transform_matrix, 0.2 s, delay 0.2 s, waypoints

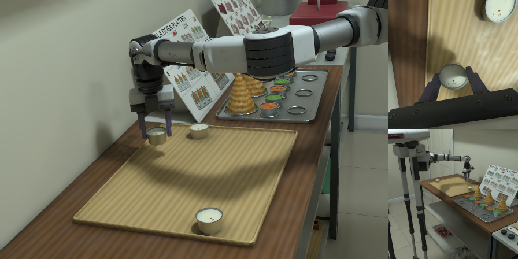R 806 136 79, 0 0 -100, -92 -38 0, 54. Base. Camera 267 1252 631, 33 -85 -41, -94 -32 -10
matrix: 0.381 -0.925 0.002 0.806 -0.925 -0.381 0.001 0.136 0.000 -0.002 -1.000 0.079; gripper: 0.054
base: 0.000 0.000 0.000

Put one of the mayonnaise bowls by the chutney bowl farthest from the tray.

matrix: 0.380 -0.925 0.001 0.754 -0.925 -0.380 0.002 0.061 -0.002 -0.001 -1.000 0.093; gripper: 0.052
